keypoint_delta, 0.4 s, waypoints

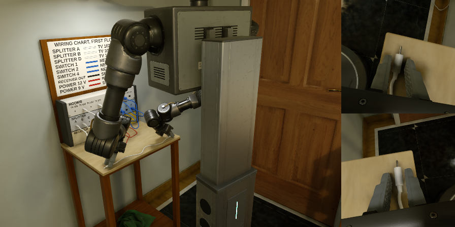R -21 636 1356, 45 72 53, 76 0 -65, 22. L -316 636 1053, -34 87 -35, -72 0 70, 22. Base. Camera 656, -1 35 94, 100 3 0

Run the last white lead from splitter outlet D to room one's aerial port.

R503505495493497508496497511 L501504501498498498498499498 B500500500
